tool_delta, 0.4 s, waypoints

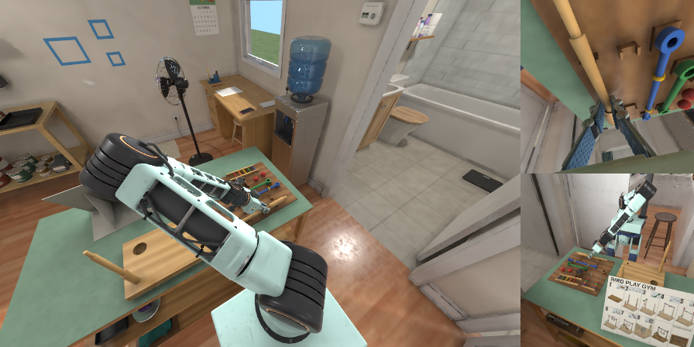R 23 714 481, 49 81 31, -54 0 84, 15. Base. Camera 750, 0 70 71, 100 0 0

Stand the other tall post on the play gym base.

R484500466499509498492 B500500500
